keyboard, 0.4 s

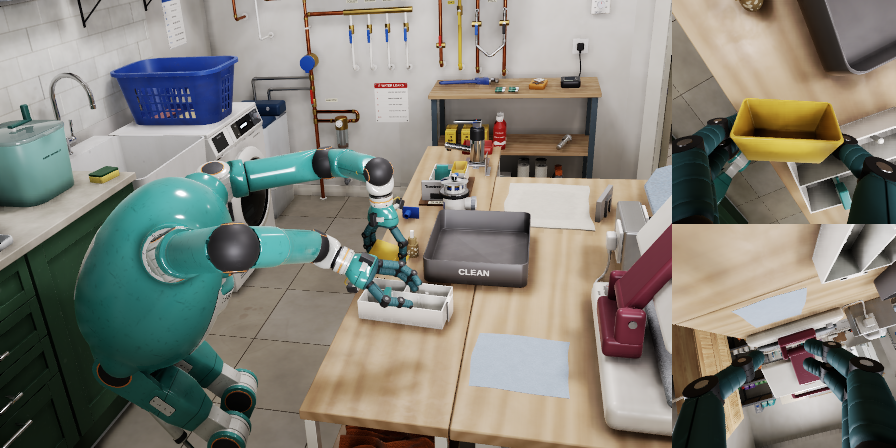R 100 754 1280, 87 45 -22, 35 -24 91, 43, tips 0 -31 145, 12 30 147, -12 29 146. L 68 810 1587, 4 100 3, 70 -1 -72, 86, tips 0 54 145, 12 -49 146, -12 -49 147. Base. Camera 899, -3 41 91, 100 8 0

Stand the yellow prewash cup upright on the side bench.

L> a16 r9 w14 i14 e12 l19 x15
